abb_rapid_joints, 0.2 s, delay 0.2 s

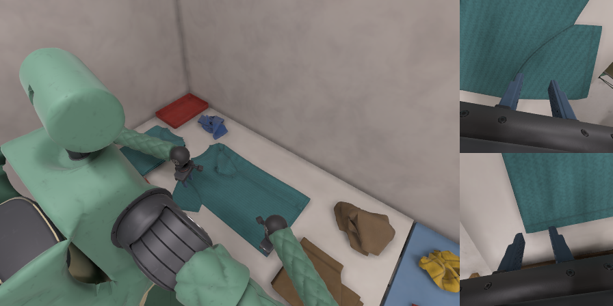R joints 16 64 -56 129 46 -80 -31, 437 -309 44, 0 0 -100, 100 0 0, 40. L joints 27 56 -68 134 41 -88 -2, 433 201 85, 6 -1 -100, -96 -28 -6, 40. Torso joints 866. Base. Camera -3 -470 1124, 51 45 -73, 66 -75 0
T_ROB_R: MoveAbsJ [15.7,64.0,-55.9,129.1,46.0,-79.9,-30.5], vmax, fine, tool0;
T_ROB_R: g_MoveTo 39.5;
T_ROB_L: MoveAbsJ [27.3,55.5,-67.7,134.5,41.3,-88.1,-1.7], vmax, fine, tool0;
T_ROB_L: g_MoveTo 40.5;
Set_torso [865.7];
Set_base [0.0,0.0,0.0];

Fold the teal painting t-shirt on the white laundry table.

T_ROB_R: MoveAbsJ [15.8,64.0,-55.9,129.0,46.0,-79.9,-30.5], vmax, fine, tool0;
T_ROB_L: MoveAbsJ [24.2,58.0,-74.7,138.2,35.3,-85.9,-10.0], vmax, fine, tool0;
T_ROB_L: g_MoveTo 40.6;
Set_base [0.1,-0.2,0.0];
